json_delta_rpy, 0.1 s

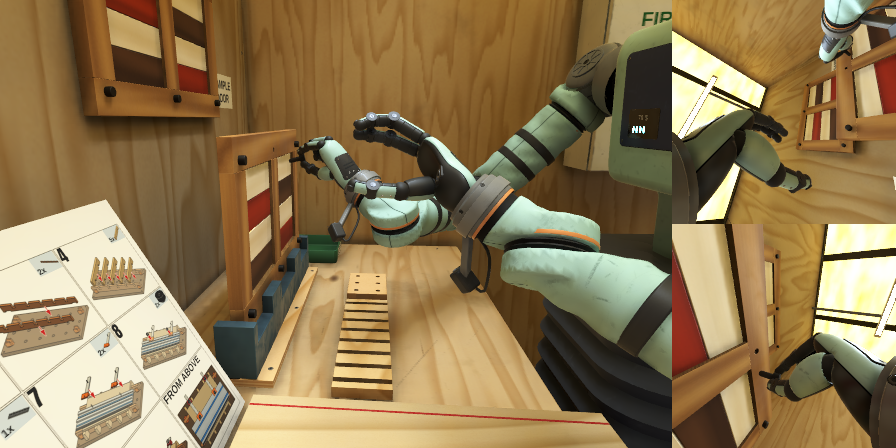R 573 -139 291, 73 -68 -4, 18 14 97, 3, tips 14 27 104, 14 49 106, 5 37 57. L 464 147 315, 99 5 12, 5 71 -70, 60, tips 13 -3 105, 18 -75 106, 3 -75 106. Base. Camera 451 593 353, 9 -97 -24, -100 -9 -1

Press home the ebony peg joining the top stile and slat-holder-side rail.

{"right": {"position": {"x": 0.1, "y": 4.9, "z": 3.3}, "rotation": {"roll": -1.8, "pitch": -3.4, "yaw": -0.9}, "grip": 0.01}}
